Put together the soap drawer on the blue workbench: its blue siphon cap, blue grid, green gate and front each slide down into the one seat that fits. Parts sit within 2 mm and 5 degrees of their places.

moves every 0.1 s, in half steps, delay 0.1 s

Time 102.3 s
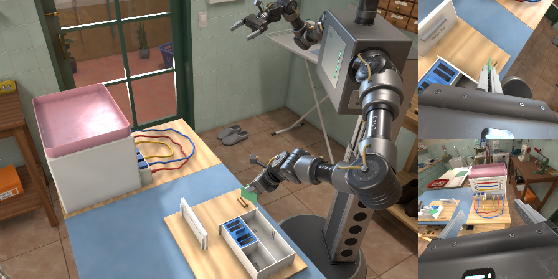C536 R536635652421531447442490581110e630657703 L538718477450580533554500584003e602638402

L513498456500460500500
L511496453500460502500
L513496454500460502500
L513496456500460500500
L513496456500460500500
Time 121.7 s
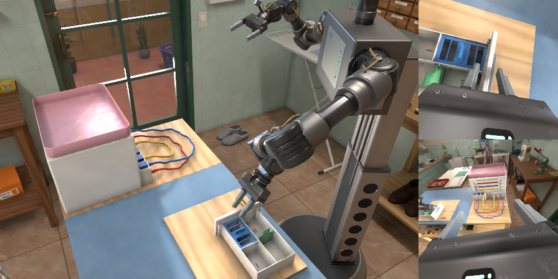C536 R536635652421531447442490581110e630657703 L528728463447580471452500588038e555633433

L498436458
L496430433
L495430420
L494434422
L496448441
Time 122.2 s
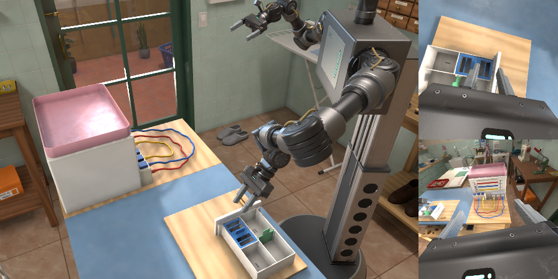C536 R536635652421531447442490581110e630657703 L527711450447580471452500588038e569620416

L497464462
L498482485
hold
hold
hold
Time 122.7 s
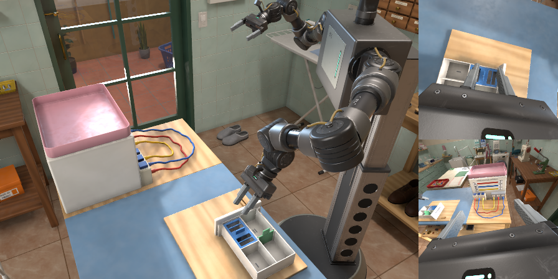C536 R536635652421531447442490581110e630657703 L526705444447580471452500588038e576617411

hold
hold
hold
hold
hold
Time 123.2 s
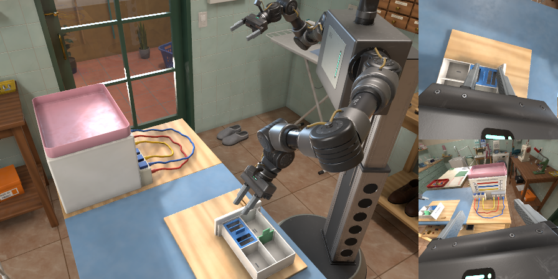C536 R536635652421531447442490581110e630657703 L526705443447580471452500588038e576617411

hold
hold
hold
hold
hold
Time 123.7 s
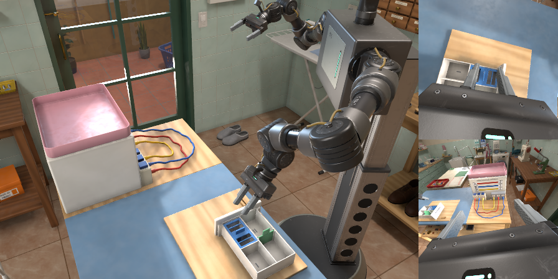C536 R536635652421531447442490581110e630657703 L526705443447580471452500588038e576617411

hold
hold
